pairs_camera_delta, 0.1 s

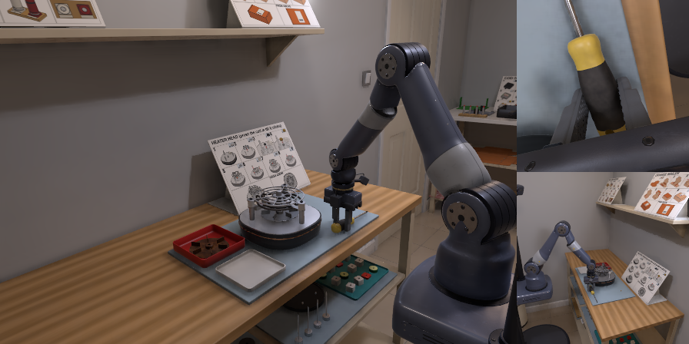R 268 171 1182, 5 95 32, 69 20 -70, 33. Base. Camera 571, -5 -95 -31

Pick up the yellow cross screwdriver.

position x=-1 y=-7 z=-2 rotation rx=-0.1 ry=-0.7 rz=-0.2 grip=-33 | base forward=+0 left=+0 turn_left=+0.0
